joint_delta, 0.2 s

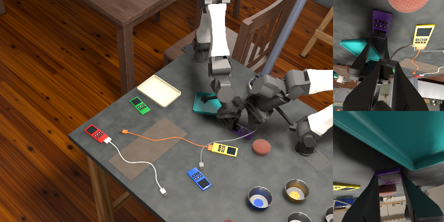R joints 60 14 118 19 62 -41, 208 66 14, -20 60 -78, -95 -31 0, 39. L joints 36 -38 135 51 71 -29, 204 152 117, 21 -55 -81, 94 34 1, 25. Camera 1100 819 1392, -40 -52 -75, -81 59 2

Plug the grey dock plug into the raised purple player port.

R498483484549502495490 L500500501500500501490
